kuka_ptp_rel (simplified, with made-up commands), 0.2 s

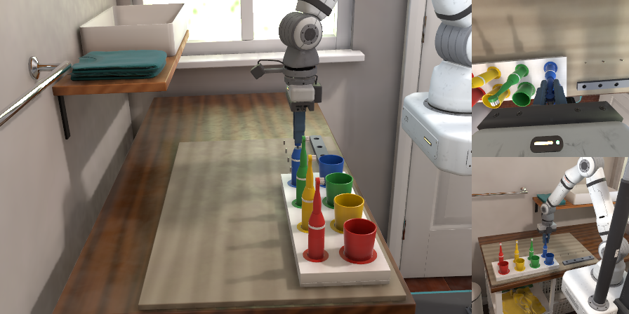R joints -22 25 121 0 34 22, 472 163 155, 1 0 -100, 0 -100 0, 13. Torso joints 564. Base. Camera 606 1225 570, 0 -92 -40, -100 1 -4

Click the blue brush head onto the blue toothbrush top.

PTP_REL {A1 0.00, A2 0.86, A3 0.06, A4 0.00, A5 -0.89, A6 0.01}
GRIP(0.0)
